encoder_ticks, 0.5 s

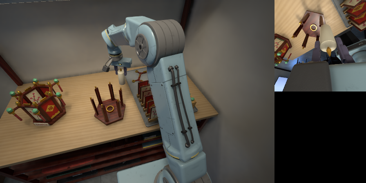R joints -7 32 9 84 -27 77 21, 602 119 303, 0 -1 -100, -44 -90 0, 36. Torso joints 579. Base. Camera 18 164 748, 67 -18 -72, -25 -97 0
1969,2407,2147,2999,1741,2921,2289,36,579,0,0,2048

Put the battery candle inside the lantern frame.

1867,2449,2176,2980,1725,2899,2431,30,579,0,0,2048
